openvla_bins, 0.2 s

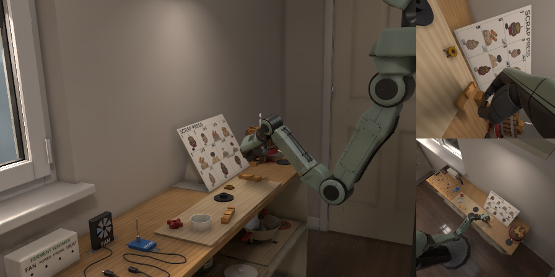R 212 97 1805, 34 64 69, -87 -7 49, 8, tips 19 37 148, 21 77 150, 8 53 77, -13 50 69. Camera 1408, -4 -97 -22

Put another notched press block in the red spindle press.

124 106 158 128 124 127 0 128 128 128 128 128 128 128 128 128 128 128 128
